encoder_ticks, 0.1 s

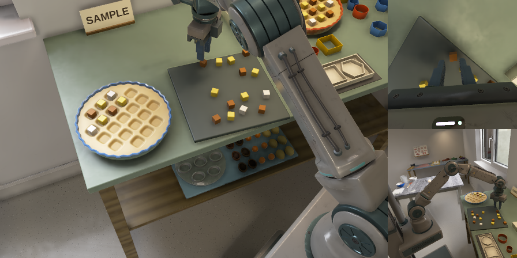R joints 4 50 -27 75 24 61 -51, 643 -210 65, 0 1 -100, 28 -96 -1, 27. Torso joints 456. Camera 107 407 829, 40 -43 -81, -73 -68 1
2098,2612,1739,2898,2317,2747,1470,27,456

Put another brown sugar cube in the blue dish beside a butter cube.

2099,2615,1740,2897,2318,2743,1469,27,456
